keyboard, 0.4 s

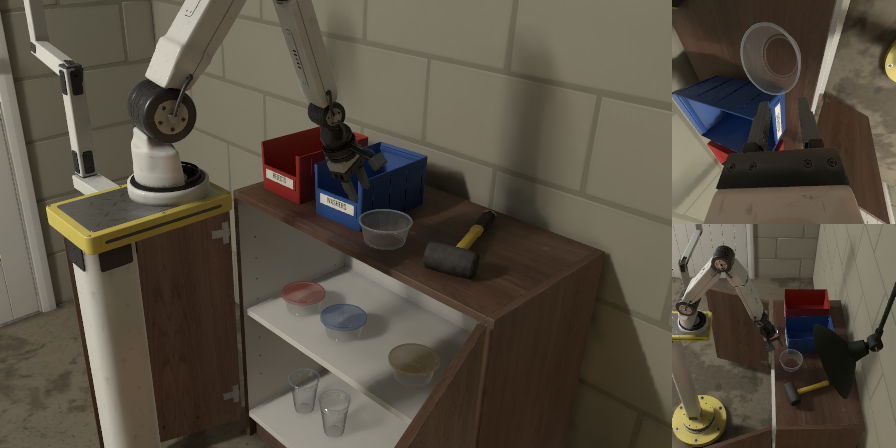R 53 541 1304, 35 91 22, -56 40 -73, 32. Camera 1477, 1 43 90, 100 -1 0

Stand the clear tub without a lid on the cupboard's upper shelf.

> f23 s8 i2 e6 j2 x3
